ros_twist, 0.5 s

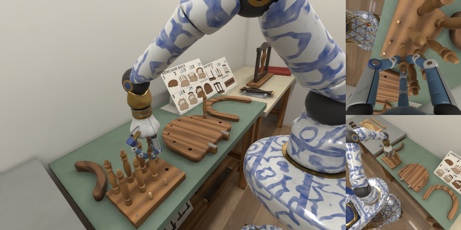R 472 259 151, 0 0 -100, 100 -6 0, 14, tips 0 -15 146, 13 7 146, -13 8 146. Base. Camera 85 533 537, 61 -64 -47, -75 -65 -9

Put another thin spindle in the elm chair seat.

twist: {linear: {x: 0.000, y: 0.000, z: 0.031}, angular: {x: 0.00, y: 0.00, z: 0.00}}
gripper: {position: 0.000}
thumb: {thumb_x: 0.000, thumb_y: 0.006, thumb_z: -0.005}
index: {index_x: -0.008, index_y: -0.006, index_z: -0.006}
middle: {middle_x: 0.009, middle_y: -0.006, middle_z: -0.006}
cmd_vel: {linear: {x: 0.000, y: 0.000}, angular: {z: 0.000}}
